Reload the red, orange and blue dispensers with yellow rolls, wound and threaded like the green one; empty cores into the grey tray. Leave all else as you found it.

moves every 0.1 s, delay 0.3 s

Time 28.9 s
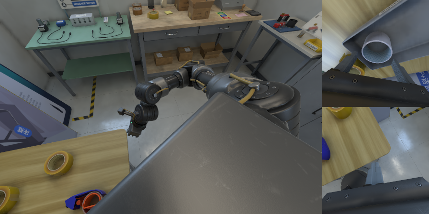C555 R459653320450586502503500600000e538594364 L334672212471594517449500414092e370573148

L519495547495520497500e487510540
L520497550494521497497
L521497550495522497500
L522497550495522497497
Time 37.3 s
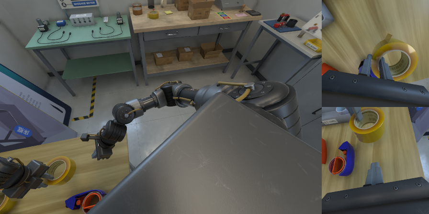C555 R422658290439574474461500592000e515609347 L382657263500600500547500588021e360559215

L503501488501529499500e498495492
L502500492500521499500e499494497
L501500495500514500500e499497497
L501499497500507500500
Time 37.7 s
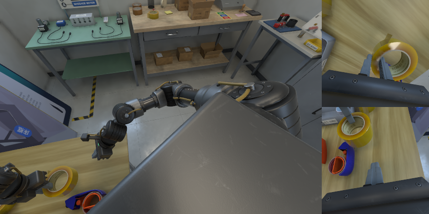C555 R422658290438574474461500592000e515609347 L383658257499600500584500555021e359558211

hold
hold
hold
B500500501
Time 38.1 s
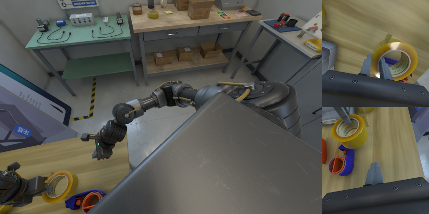C555 R422658290439574474461500592000e515609347 L384658255500600500592500539021e358557210

B501500508
B503500521
B505500538
R499500499 L499500499 B507500554
R498500498 L498500498 B508501565
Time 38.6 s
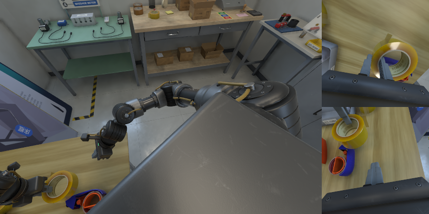C555 R422658290438574474461500592000e516609347 L383658255500600500592500539021e358557210

B510501573
L500499498 B510501577
B510501578
B510501574
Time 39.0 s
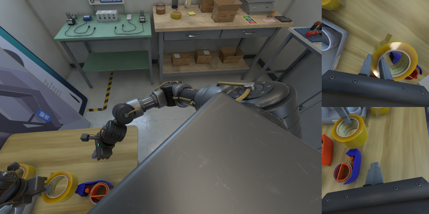C555 R422658289438574474461500592000e518609346 L383658254500600500592500539021e358557213

B510501567
L501499501 B508500557
B506500543
B504500526
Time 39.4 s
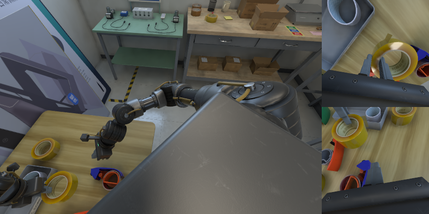C555 R422658290439574474461500592000e518609347 L383658254500600500592500539021e358557212

L502498501 B502500511
R502500501 L502498502 B501500508
B501500514
B500500526
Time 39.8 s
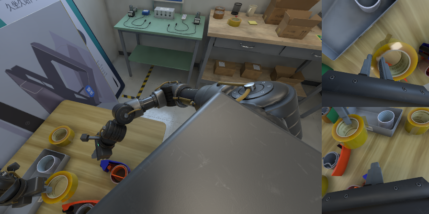C555 R422658290439575474461500592000e516609347 L384658255500600500592500539021e359557210

L499500498 B500500537
R499499498 B500500547
B500500555
L500499499 B500500564
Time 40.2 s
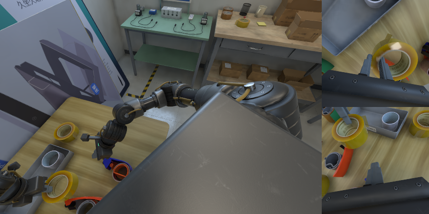C555 R422658289438574474461500592000e517609346 L384658255500600500592500539021e358557211

R500500499 B501500570
B501500576
B500500581
B500500583
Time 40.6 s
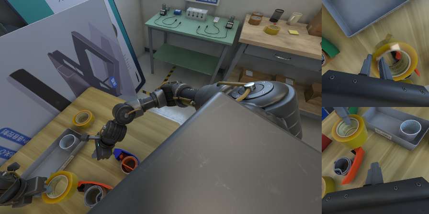C555 R422658290438574474461500592000e518609347 L383658254500600500592500539021e358557213

B501500585
B501500583
B500500583
B500500580
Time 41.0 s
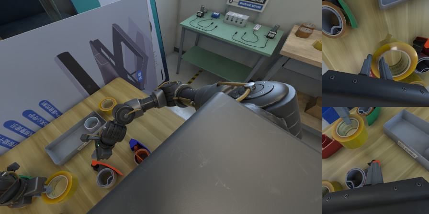C555 R422658289439574474461500592000e519610347 L383658254500600500592500539021e358557214

B501500574
B501500568
B501500561
B501500554
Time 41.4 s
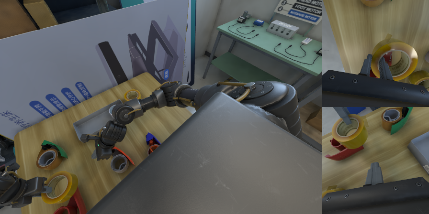C555 R422658289439575474461500592000e518610347 L383658254500600500592500539021e358557213

R501499501 B501500545
L501499501 B500500535
B500500524
R501500501 B500500513
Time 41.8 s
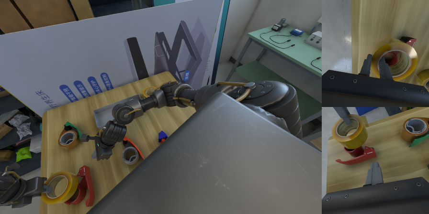C555 R422658289439575474461500592000e517609347 L383658254500600500592500539021e358557212

R502500502 L501498502
hold
hold
hold
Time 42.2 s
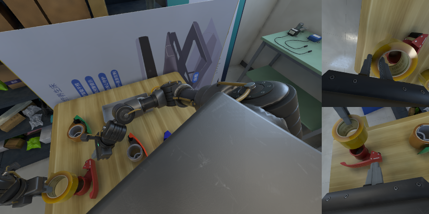C555 R422658290439575474461500592000e515609347 L384658255500600500592500539021e358557210

hold
L503500500
L507501502
L513504504500501500500
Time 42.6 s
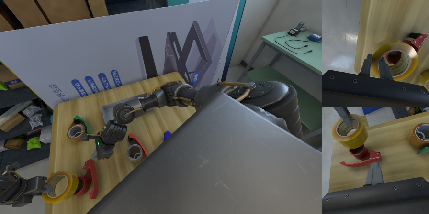C555 R422658290439574474461500592000e515609347 L384658255500600500592500539021e358557210

L516506505500502500500
L518508504500503499500
L516508503
L512508503
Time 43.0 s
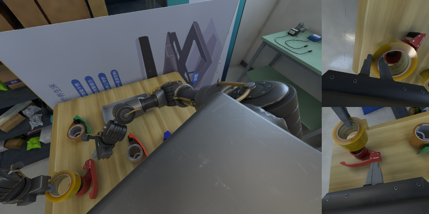C555 R422658290439574474461500592000e515609347 L387659256499600500592501538021e359558212

L506507502
L503507500
L501508500
L501509500
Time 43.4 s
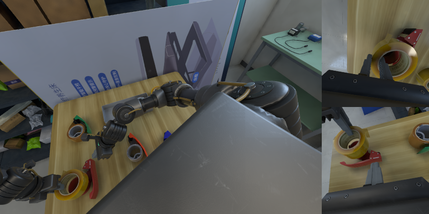C555 R422658290439574474461500592000e515609347 L392663257500600500593500536021e360562216

L501512499
L500513499
L500518499
L500521498499501500500
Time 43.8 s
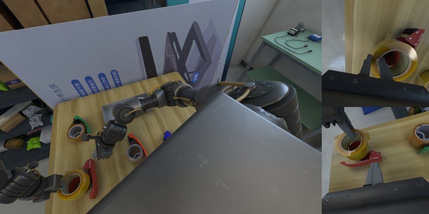C555 R422658290438574474461500592000e515609347 L392665258500600500593500536021e361564217

L501517498
L500507500
L500503500501500500512
L500502500
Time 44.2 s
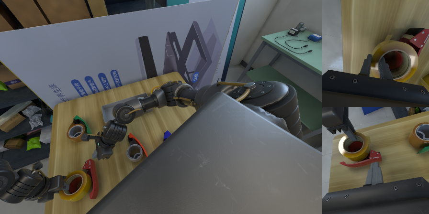C555 R422658290439574474461500592000e515609347 L392670257500600500593500536021e362567217

hold
hold
hold
hold
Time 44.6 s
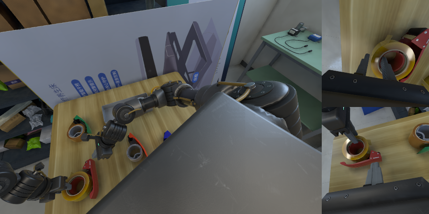C555 R422658290438574474461500592000e515609347 L392673258500600501594500535033e362569217

L500497500500500501500
L499494501501501502494
L496490502505503505500
R499501499500501500500 L492487503509506509500
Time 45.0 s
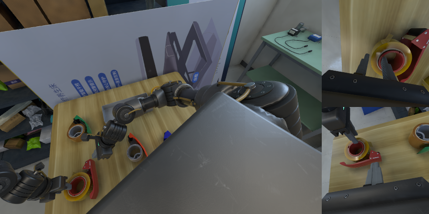C555 R422658290438574474461500592000e515609347 L392673257500600500594500535033e362569217

R498503495500503501500 L489485504512509513494
R496506489499506503500 L488485505514510515500e496494487
R494511484499510505500 L490489504512508513494
R492514480499513506500 L493493503508505509500
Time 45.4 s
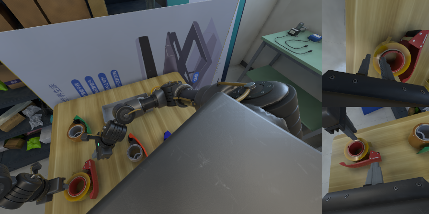C555 R422658290438574474462500592000e515609347 L391669258493600507595504532027e361567215

R492516477499514506500 L496497502504503505500
R491517477499515506500
R493517481499513505500
R495515486499510504500
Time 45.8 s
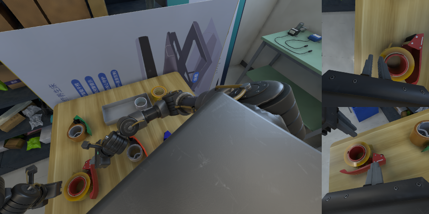C555 R419662284432570481473500596000e517617340 L387665260478595524596517523015e360566210

R497513492500506503500 L500500500500500500497
R499513496 L500500500500500500497
R500511499
R500509500500500501500
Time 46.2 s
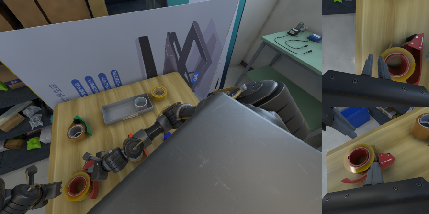C555 R416669276425565493491500600000e519626328 L386664260477594525596518522015e360566210

R502509500
R502511501
hold
hold
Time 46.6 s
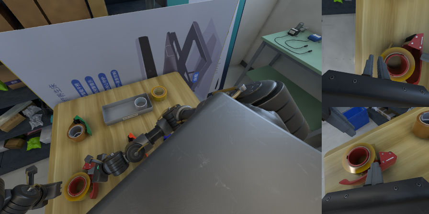C555 R415672275423564494493500600000e518628326 L386664260477594525596518521012e359566210

hold
R502511501
hold
L498501501
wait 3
